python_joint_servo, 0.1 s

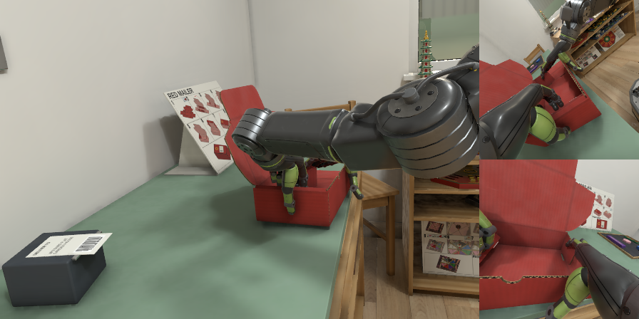R joints -4 12 -23 111 -22 -55 69, 470 -141 801, 41 27 -87, 84 -48 24, 96, tips 15 -37 105, 21 130 107, 4 131 108, -13 131 105, -31 124 85. L joints 53 21 -59 63 -83 67 109, 511 32 832, -3 -18 -98, 8 98 -18, 40, tips 15 -16 124, 23 -71 125, 6 -71 124, -10 -42 62, -21 -40 54. Torso joints 451. Base. Camera 327 802 1132, 35 -90 -25, -94 -34 -10
right.servo_j([-0.077, 0.216, -0.395, 1.943, -0.389, -0.951, 1.201])
right.gripper.move(0.096)
right.move_thumb(0.015, -0.037, 0.105)
right.move_index(0.021, 0.130, 0.107)
right.move_middle(0.004, 0.131, 0.108)
right.move_ring(-0.013, 0.131, 0.105)
right.move_little(-0.031, 0.124, 0.085)
left.servo_j([0.923, 0.366, -1.037, 1.105, -1.442, 1.170, 1.900])
left.gripper.move(0.040)
left.move_thumb(0.015, -0.016, 0.124)
left.move_index(0.023, -0.071, 0.125)
left.move_middle(0.006, -0.071, 0.124)
left.move_ring(-0.010, -0.042, 0.062)
left.move_little(-0.021, -0.040, 0.054)
torso.move(0.451)
base.move(0.000, 0.000, 0.000)

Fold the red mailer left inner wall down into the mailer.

right.servo_j([-0.076, 0.213, -0.391, 1.934, -0.372, -0.953, 1.207])
right.move_thumb(0.015, -0.038, 0.104)
right.move_index(0.009, 0.140, 0.096)
right.move_middle(0.011, 0.109, 0.116)
right.move_little(-0.031, 0.125, 0.084)
left.servo_j([0.915, 0.354, -1.048, 1.077, -1.450, 1.159, 1.882])
left.gripper.move(0.000)
left.move_thumb(0.018, -0.052, 0.114)
left.move_index(0.022, -0.061, 0.123)
left.move_middle(0.005, -0.060, 0.121)
left.move_ring(-0.010, -0.042, 0.059)
left.move_little(-0.021, -0.041, 0.052)
